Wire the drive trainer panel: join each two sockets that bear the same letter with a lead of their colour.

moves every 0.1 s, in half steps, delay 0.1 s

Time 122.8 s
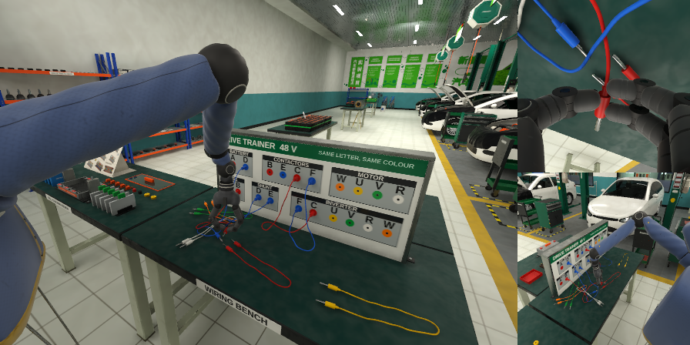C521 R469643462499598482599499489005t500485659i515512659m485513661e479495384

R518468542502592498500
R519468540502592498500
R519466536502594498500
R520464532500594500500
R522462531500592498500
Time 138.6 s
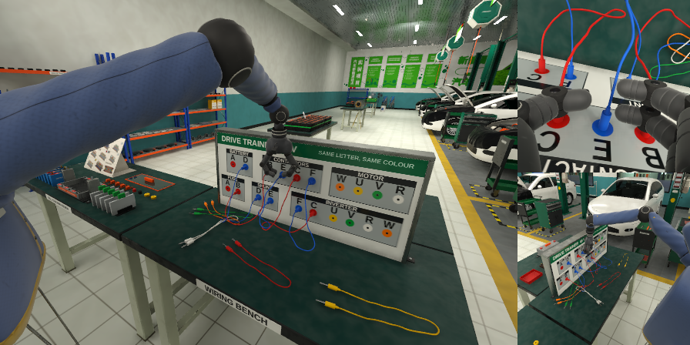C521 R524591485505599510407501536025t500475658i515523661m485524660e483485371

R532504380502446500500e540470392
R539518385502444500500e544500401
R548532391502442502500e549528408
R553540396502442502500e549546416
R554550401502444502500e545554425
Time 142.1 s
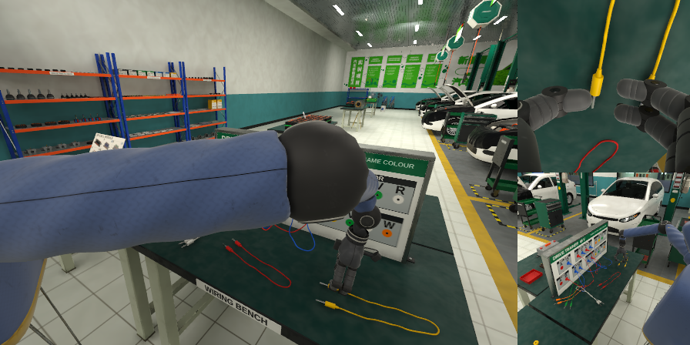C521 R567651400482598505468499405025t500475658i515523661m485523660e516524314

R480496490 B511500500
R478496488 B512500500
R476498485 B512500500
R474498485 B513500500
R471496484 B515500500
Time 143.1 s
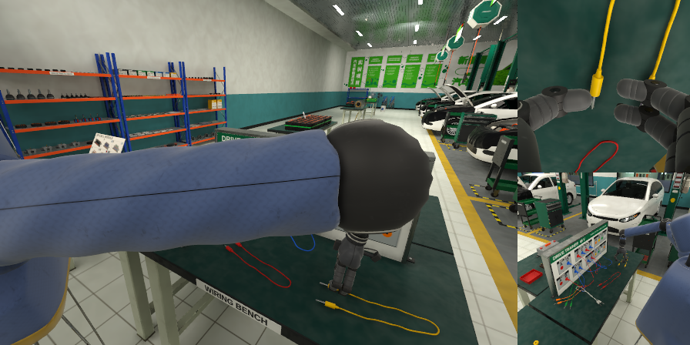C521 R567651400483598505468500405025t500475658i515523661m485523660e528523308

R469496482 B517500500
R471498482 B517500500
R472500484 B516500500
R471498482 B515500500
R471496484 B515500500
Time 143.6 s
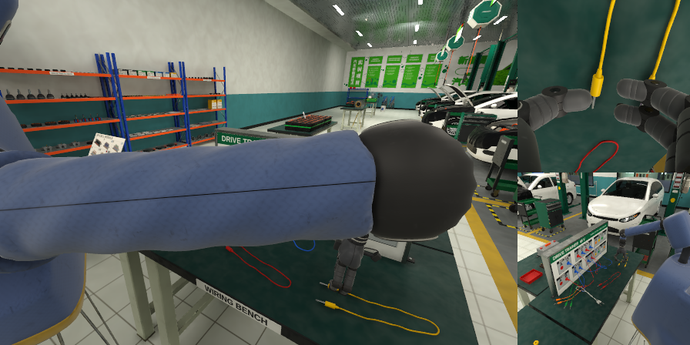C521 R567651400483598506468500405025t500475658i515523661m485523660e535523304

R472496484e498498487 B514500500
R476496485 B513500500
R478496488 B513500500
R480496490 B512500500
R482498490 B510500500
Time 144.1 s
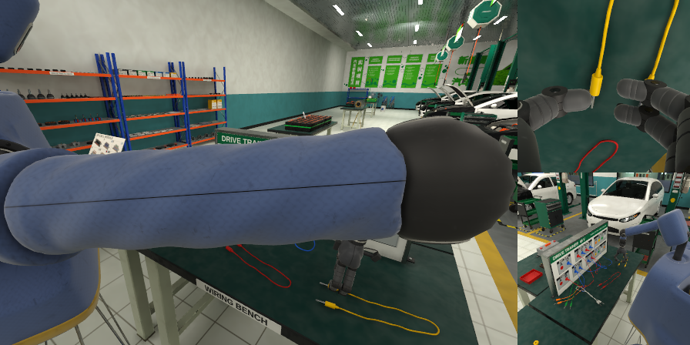C521 R567651400483598505468500405025t500475658i515523661m485523660e540521302

R483496491 B508500500
R485494493 B507500500
R487496495 B506500500
R491498496 B504500500
B502500500
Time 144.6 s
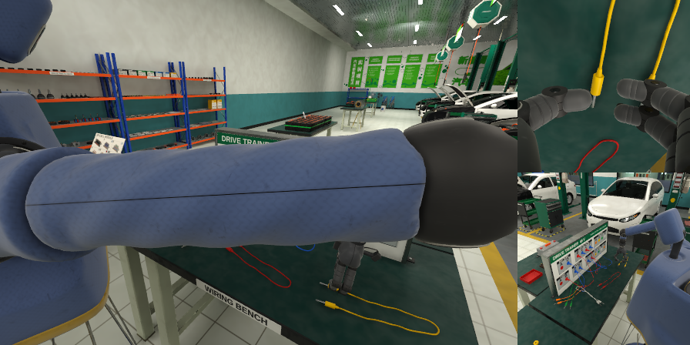C521 R567651400483598506468500405025t500475658i515523661m485523660e543522301

R496496499
hold
hold
hold
hold
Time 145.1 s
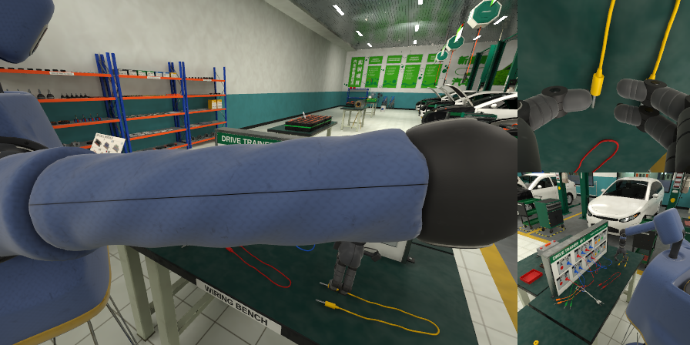C521 R567651400483598505468500405025t500475658i515523661m485523660e544522301

R499506504
R500516508500498500500
R500526508
R498528508500498498500
R497526504
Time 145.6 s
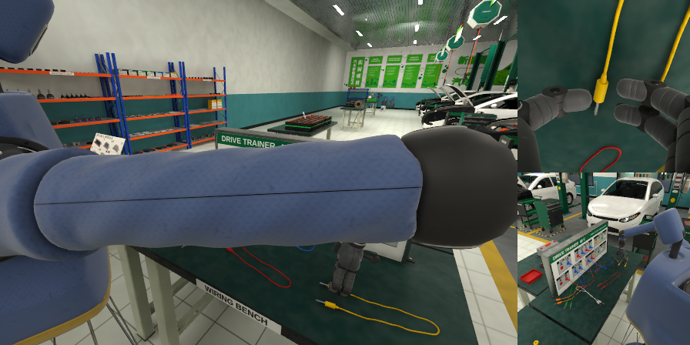C521 R568656401482598505469499405025t500475658i515523661m485523660e544524304

R498520500t500504500i500495499m500496500
R498516500t500505500m500495500
R496514499i500495500m500495500
R496510501t500503500i500495500m500495500
R498506502t500503500i500496501m500495500
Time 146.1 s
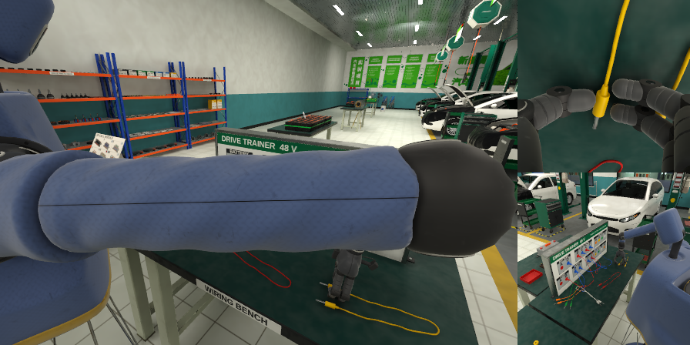C521 R568661401483598505469500405014t500480658i515516658m485517660e545527305

R498506502t500503500i500497502m500495500
R498506500t500504500i500497502m500495500
Rt500499500i500501502m500499500
Rt500506497i500497500m500494497
Rt500514492i500491496m500488493
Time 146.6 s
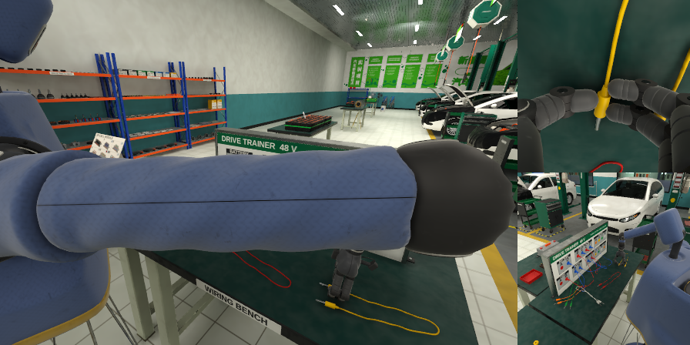C521 R568661401483598505469500405009t500482658i515513658m485513660e545527305

Rt500519488i500486494m500484491
R498502502m500484491
R498494500t500518489
R500482500500500500500
R500470500500502500500t500517489
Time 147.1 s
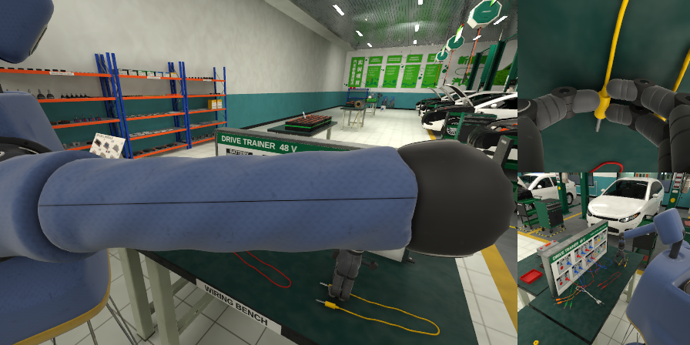C521 R568660401483598505469499405005t500485658i515512658m485512660e545527305

R496458499500506500500t500514491i500490495m500486493
R491450502500518500500t500513492i500490496m500487494
R486442511500532498500e495480485
R479440533498552498500
R473444552498568500500t500516490i500488494m500485492
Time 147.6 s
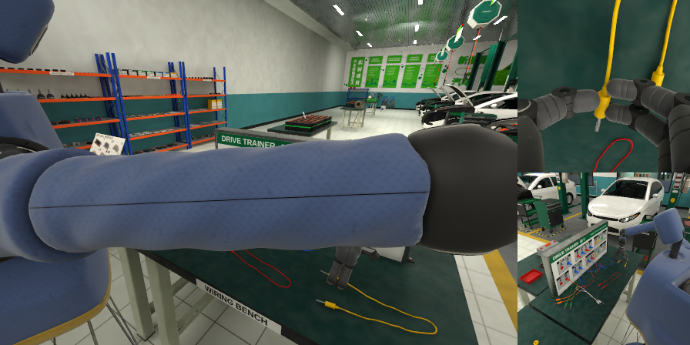C521 R566647404486599509446500416005t500485658i515512659m485512660e544522300

R478456569498578500500t500518489i500487493m500484491
R488464581498584498500t500519487i500485492m500482490
R495474589498584498500e508510553
R503478590498584500500e508508571
R508480591498586500500t500520487e507512577
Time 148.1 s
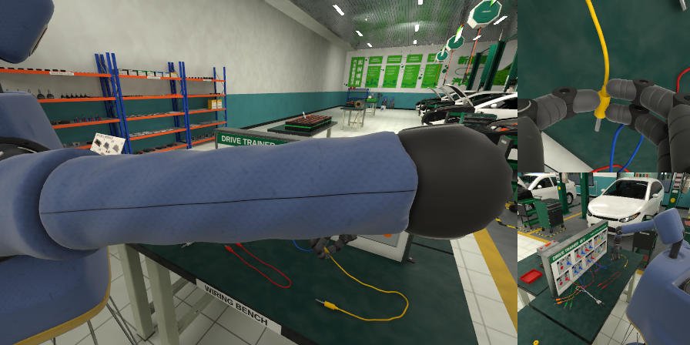C521 R564639424495599514405500469005t500485658i515511659m485512660e545523307

R515482591498584500500e505512580
R518488585498576498500
R523486582498566498500
R523490570498542500500
R521494557500520500500
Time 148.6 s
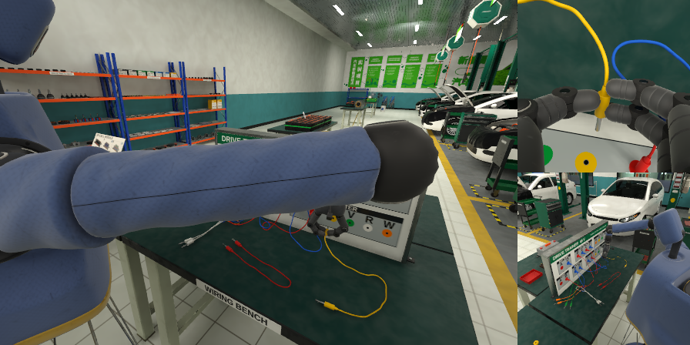C521 R570636447504599512407500537004t500485658i515511659m485512661e546525330

R515496538t500518488i500486493m500483490
R509494524t500517490i500488494m500484492
R504494511500500498500t500515491i500489495m500486493
R499496504
R498498500500500498500
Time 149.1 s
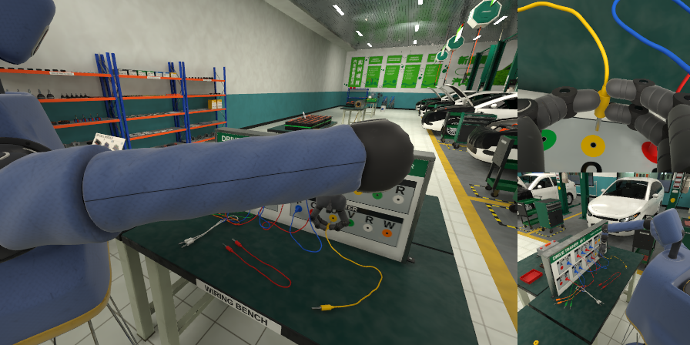C521 R573636455505599511409500542005t500485659i515512659m485512661e545526341

hold
hold
R502494509
R507490518498500500500
R512490523
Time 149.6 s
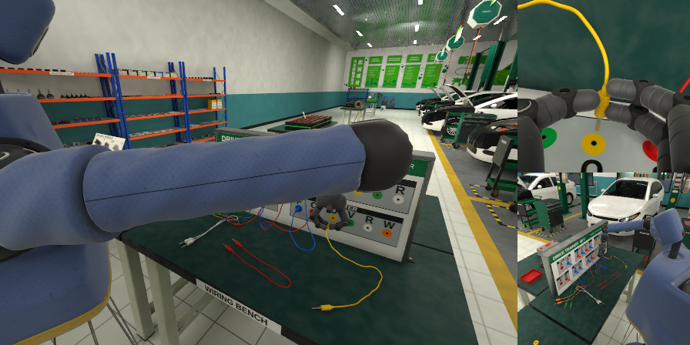C521 R574635456505599512409500542005t500485659i515512659m485512661e545526341

R511492525498500500500
R510498522
R508502520
R509500518e495500527
R510496520
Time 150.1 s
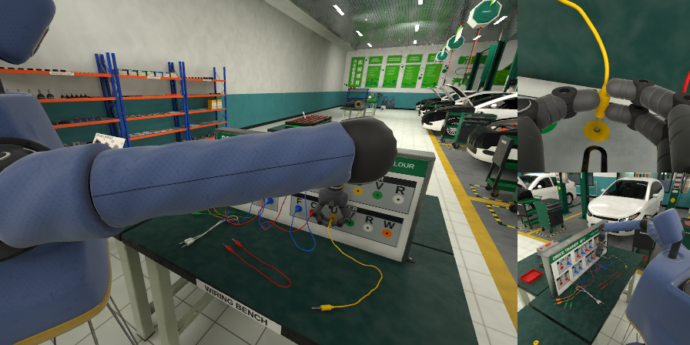C521 R577635462505599510409500542005t500485659i515512660m485512661e543527349

R510494522t500516490m500485492
R511496525t500518489i500487493m500484491
R511496525t500520487i500485491m500482489
R513496525m500481489
R513496525t500520486
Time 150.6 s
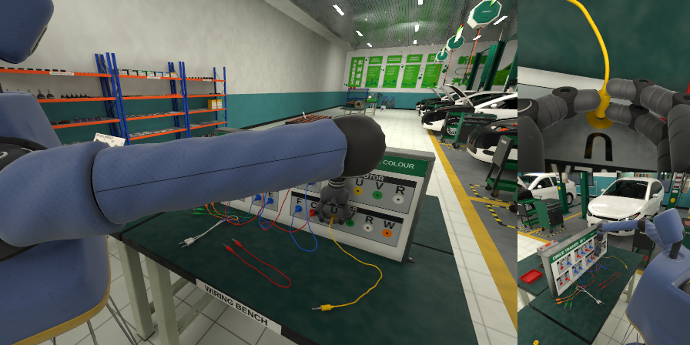C521 R580635466505599510409500542004t500485659i515512659m485512661e542526356

R512496523
hold
R509494518
hold
hold
hold
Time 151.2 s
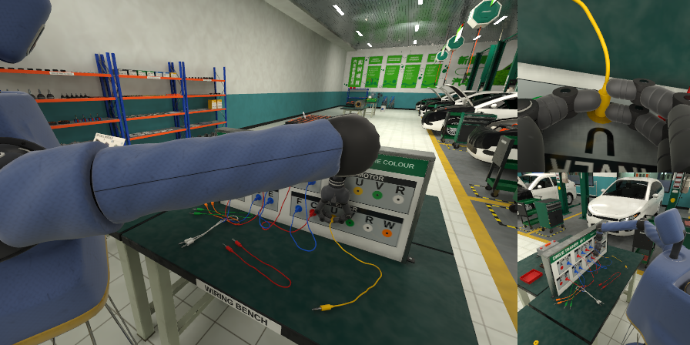C521 R581635468505599510409501542004t500485659i515512659m485513661e541527359

R507494516
R502496509t500517488i500487493m500484490
R498496500t500506495i500497497m500495495
R498496500t500494500i500508500m500506498
R496494499t500490501i500511501m500510499
R491488494t500490502i500511502m500510501
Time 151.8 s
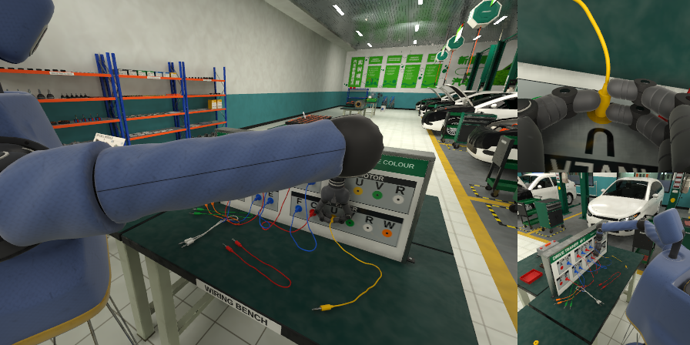C521 R581635468506599511409501542010t500483658i515516659m485515659e542526357

R487482485t500494500i500506501m500509501
R481478474t500499499i500501500e502478478
R474474466m500501500e501462472
R462464454500494500500m500498500e503460452
R448454443500486500500
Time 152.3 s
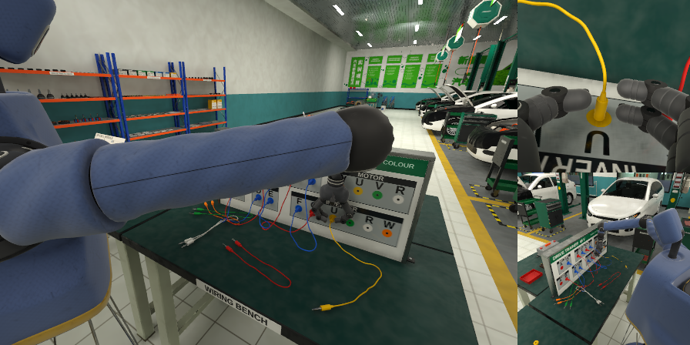C521 R577630461506599511409501541026t500476658i515523660m485525660e543518347

R434446432500472500500
R418440429500458502500
R405442436502444502500e498462418
R396448449502436502500e495462434
R386456467500434502500
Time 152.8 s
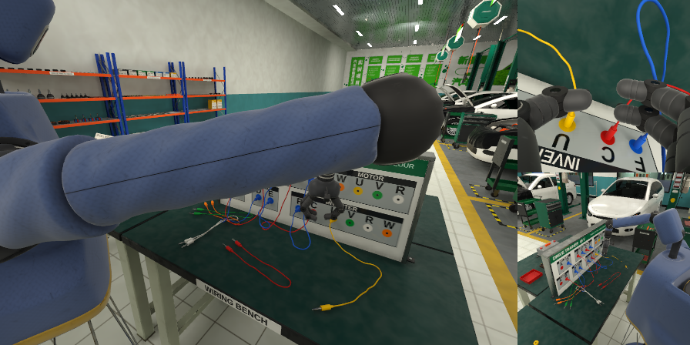C521 R559618445503599513401502512025t500476658i515523660m485523660e543510328

R378466486500434502500
R376478508499434504500
R377488525499434504500e495484534
R378498539501432504500e493486556
R382504550501434504500e492490570
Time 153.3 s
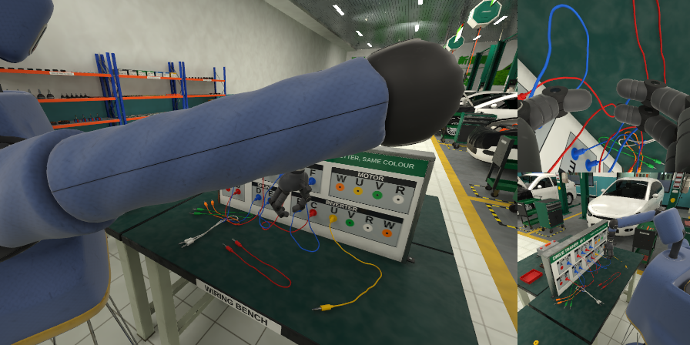C521 R528611442495599513412502453024t500476658i515523660m485523660e541502325

R386510559502434502500
R390514564502434502500
R391518568501434504500
R396520571501436504500e475502615
R400524574500436502500e468500622
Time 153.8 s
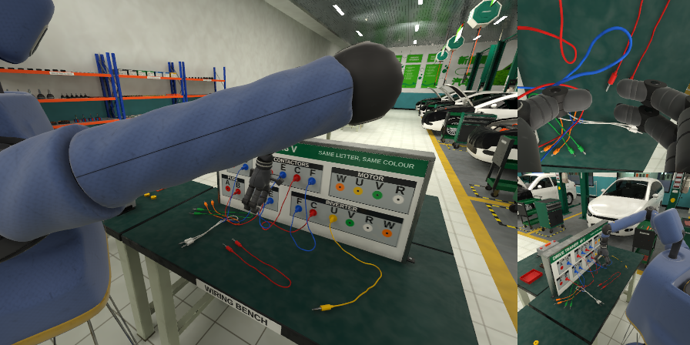C521 R497614458486599508456501410024t500476658i515523660m485523660e538500350

R399526576500440502500e462504623
R399528580502452502500e460524621
R400528582502464502500e459536614
R400532582502480502500
R402536583502492500500
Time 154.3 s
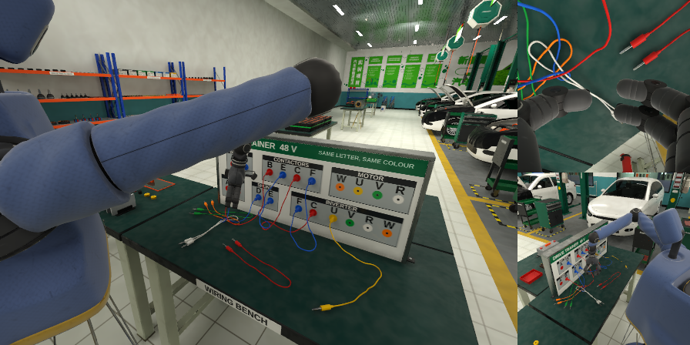C521 R470622479482598499505500400024t500476658i515523660m485523660e527503384

R404536583
R404538585
R404542583
R406546581e428538594
R411550580e425542589
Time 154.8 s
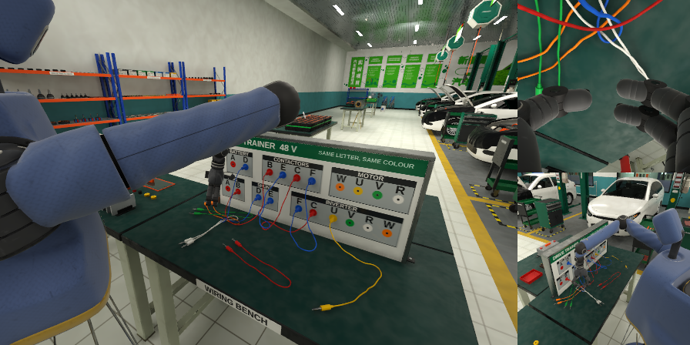C521 R444633502482598498509500400024t500476658i515523660m485523660e511513412

R418554576
R435556559
R455552540
R475540522
R490526508
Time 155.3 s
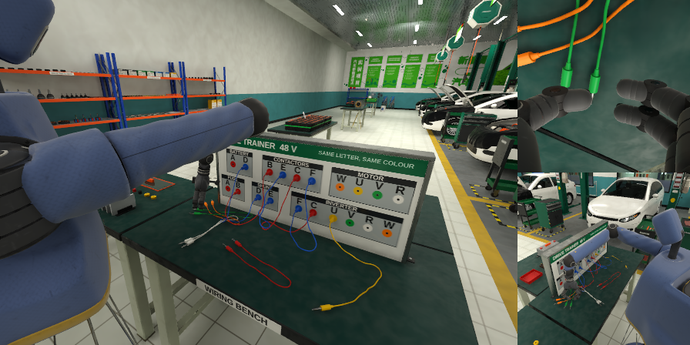C521 R425648520482598498509499400024t500476658i515523660m485523660e493525432

R498512502
hold
hold
hold
hold
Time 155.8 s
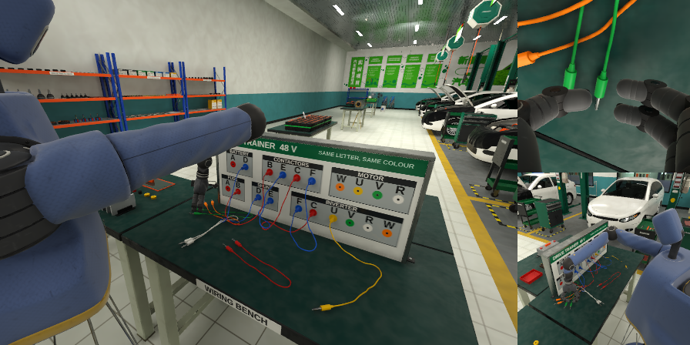C521 R423652521482598499509500400024t500476658i515523660m485523660e491528434

hold
R501498496
R501500496
hold
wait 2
R498506500
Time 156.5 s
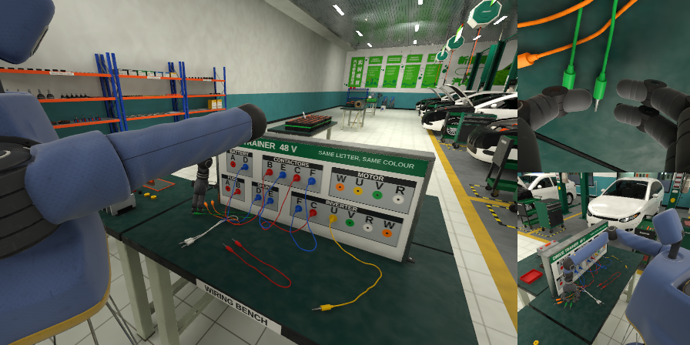C521 R424652521482598499508501400024t500476658i515523660m485523660e492528433

R496514501498498500500
R495520503
R495524503
R498524500
R498520498
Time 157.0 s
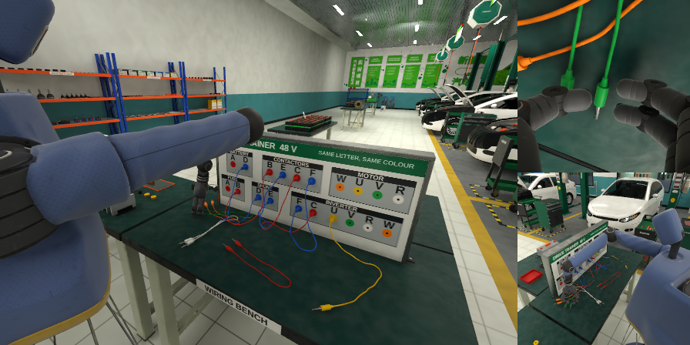C521 R423658521482598498509499400024t500476658i515523660m485523660e490532435

R498514487
R498508479t500504500i500496500m500496500
R498510477i500495500m500495500
R501512484i500495500m500495500
R502514490t500503501i500495500m500495500
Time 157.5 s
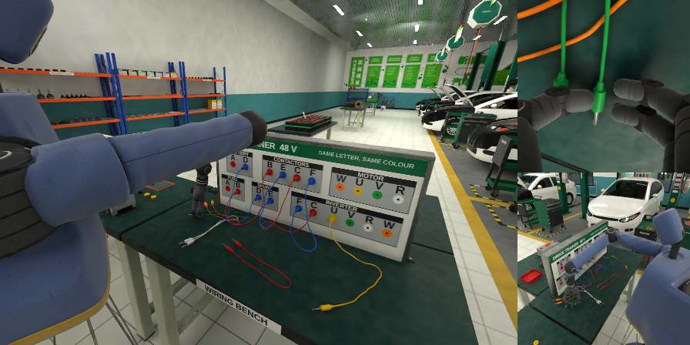C521 R423660518482598500510501400018t500479658i515519660m485519660e492533433

R499516496t500503501i500495500m500495500
R498514500t500503501i500495500m500495500
Rt500502501i500495500m500495500
R498506500t500498501m500501501
Rt500502499i500500501m500498499
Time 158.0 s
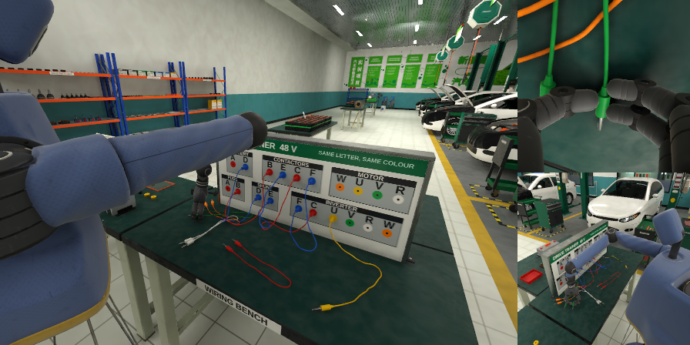C521 R423661517482598498509500400007t500483659i515512659m485513660e493534433

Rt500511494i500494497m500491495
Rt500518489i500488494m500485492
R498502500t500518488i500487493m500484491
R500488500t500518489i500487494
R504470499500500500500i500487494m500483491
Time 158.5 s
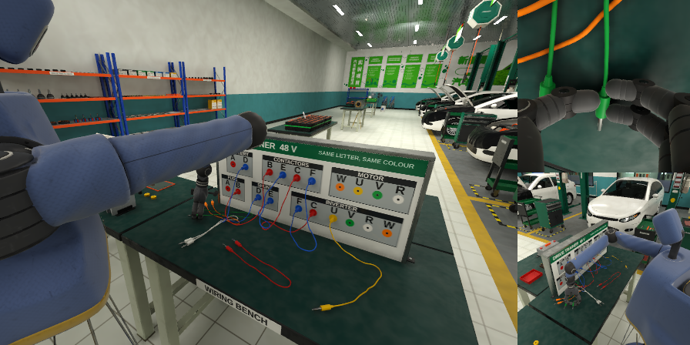C521 R423661517482598498509499400005t500485658i515511658m485513660e492534434

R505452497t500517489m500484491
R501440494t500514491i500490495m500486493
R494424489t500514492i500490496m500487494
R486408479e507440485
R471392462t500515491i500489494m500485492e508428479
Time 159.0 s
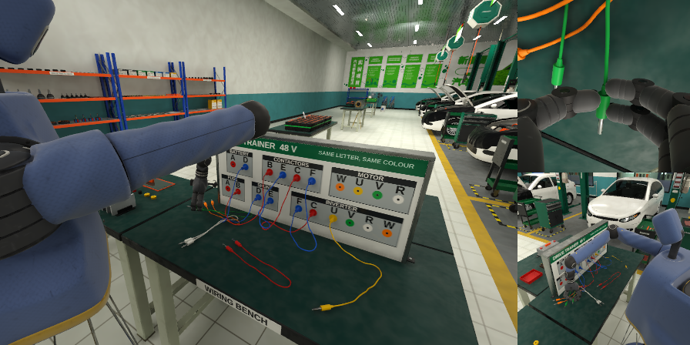C521 R423643515483598498509500400005t500485658i515511660m485514661e495522430

R454382444t500517489i500487492m500483491
R443384430498502500500t500519488i500486491m500482490
R440390423t500520487i500485491m500481490
R439394415498504502500
R446396410498508502500
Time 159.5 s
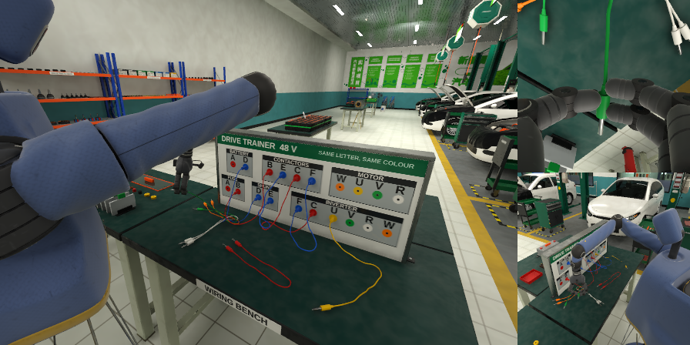C521 R410616499483599499508500400004t500485659i515511660m485514661e498506423

R457396406498512502500
R470392404498514500500
R488390404496516499500e529438436
R504388405496520501500e535438423
R524388409498524502500
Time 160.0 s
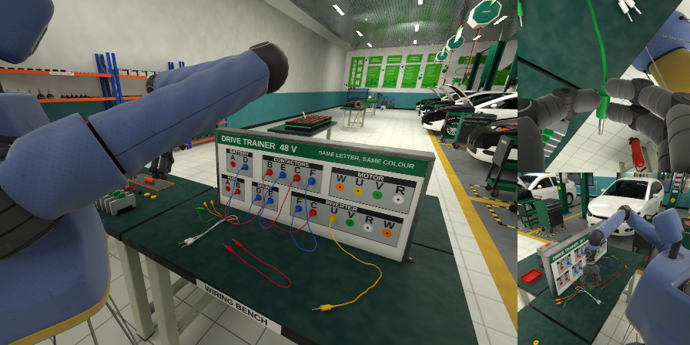C521 R403587473484599502494501400004t500485659i515511660m485514661e504490410

R540390412498526502500
R553394415496528501500
R563396419496530499500
R572402423496532499500
R580406426496534499500e537462363
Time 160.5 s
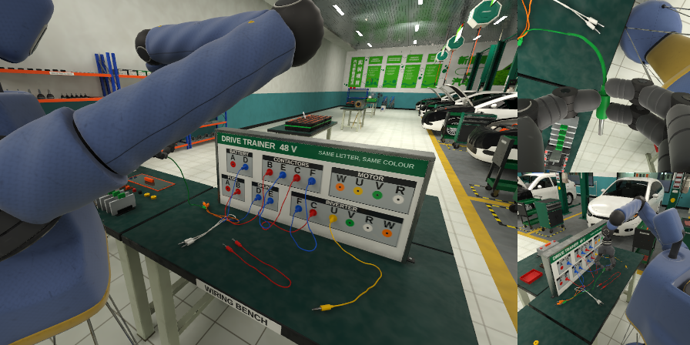C521 R417558450485599506469501405004t500485659i515510660m485514661e516476381

R588412428496534499500e532468358
R594416429496536499500e528476357
R599422430496538499500e522482358
R603428431496540499500e511478353
R609436432496540499500e492468342
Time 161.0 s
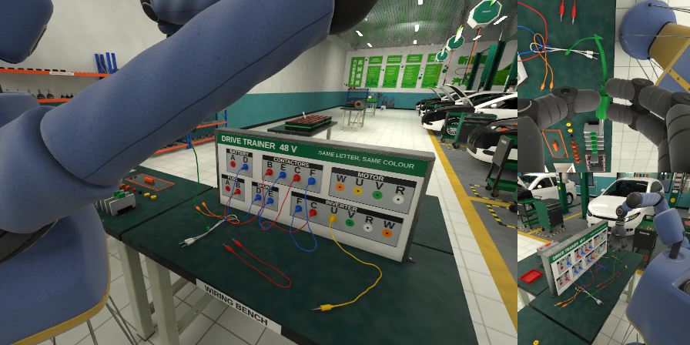C521 R443536430487599510439500421004t500485659i515510660m485513661e524468343

R613444433496542497500e477460337
R617456431498542498500e464462340
R621466432498542498500e458470351
R623482433498542498500e459480368
R625494435498542498500e460490382
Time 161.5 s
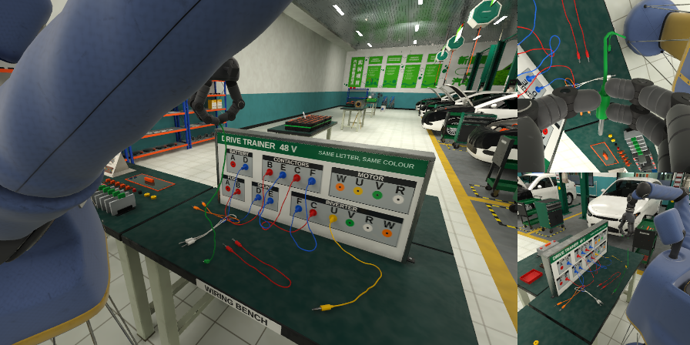C521 R479524409492599514412499453004t500485659i515510660m485513661e516459294

R627512435496540497500e467500398
R627526435496540497500e475512411
R622540438499540496500e486524424
R619552442499540496500e492528435
R612562449496538497500e492520449
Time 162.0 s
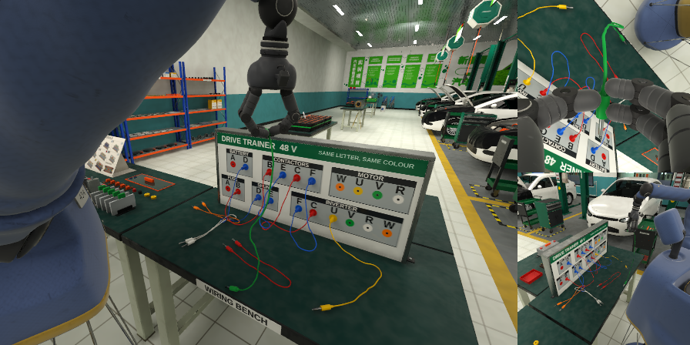C521 R510531394497599515401499485004t500485659i515510660m485513661e510461274

R604568457496534497500e501526464
R589568471499530496500e515540474
R575566480499524496500e522542484
R568562487499522496500e526546491
R571574494498524498500e537556499
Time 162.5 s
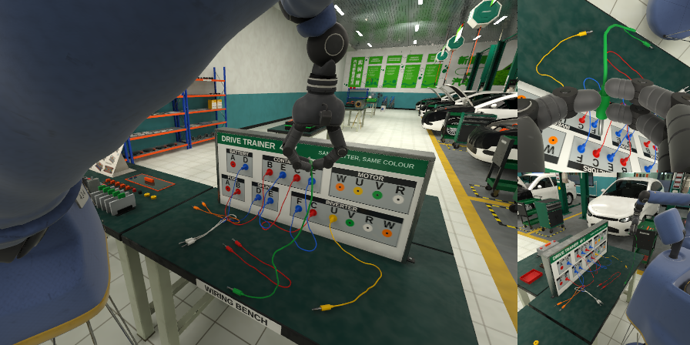C521 R535549385501599514401499512004t500485659i515510660m485513661e512469266

R581596502498526498500e543560510
R585612515498526498500e542554523
R580620526498526498500e544550535
R572618541500522498500e546548548
R561620551500520498500e547550560
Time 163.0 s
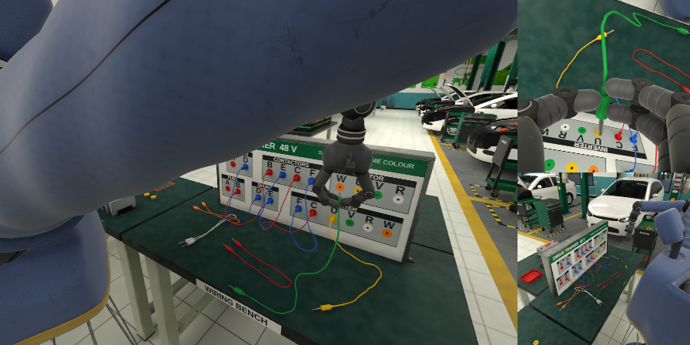C521 R557576388504599512406499534004t500485659i515510660m485513661e523481272

R553622561501518496500e547550572
R547618570501514496500e546550578
R540616577501510496500e544552588
R534616584501506496500e542556596
R531610592502504498500e537556603
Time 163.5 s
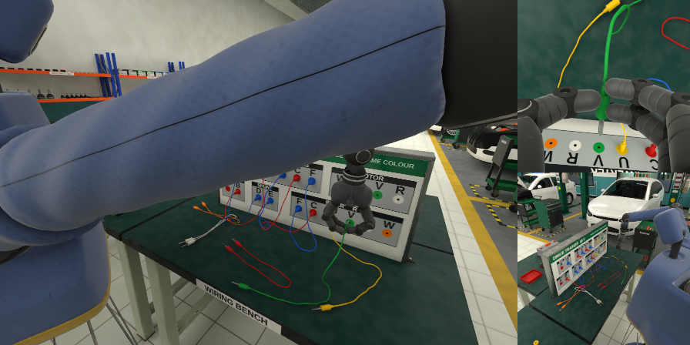C521 R571608407505599510411500546004t500485659i515510660m485513661e535492294

R531602600502502498500
R537588603
R543570602
R544548588e509538602
R539528573
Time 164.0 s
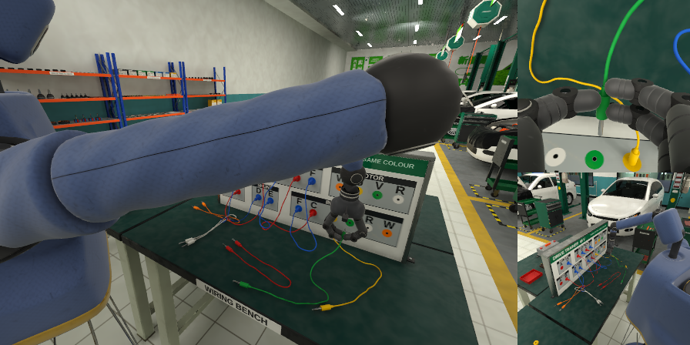C521 R581632434505599511412499547004t500485659i515510660m485513661e542506324

R532512555
R525504540
R514502523
R504498511t500517489i500487492m500483491
R499498504t500515491i500489494m500485493
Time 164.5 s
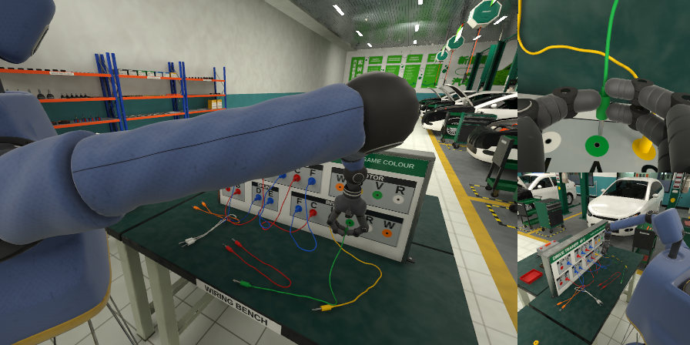C521 R588635445505599511412500547004t500485659i515510660m485513661e542510340

R498498502500500498500
Ri500489493m500485492
R499498504
R504500511500502500500
R508502520500504500500
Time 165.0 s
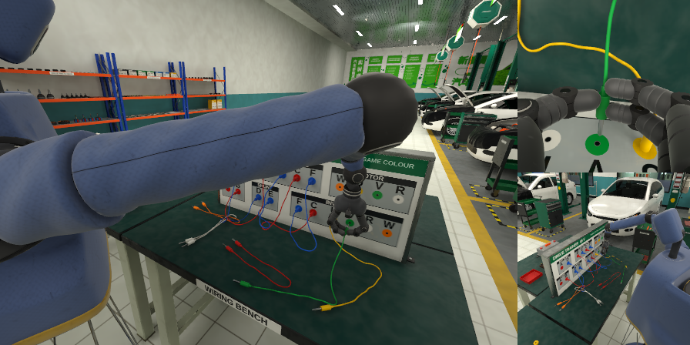C521 R589635446506599511412500547004t500485659i515510660m485513661e542510341

R513502525
R512502523
R509502518
R506500513
R504496509
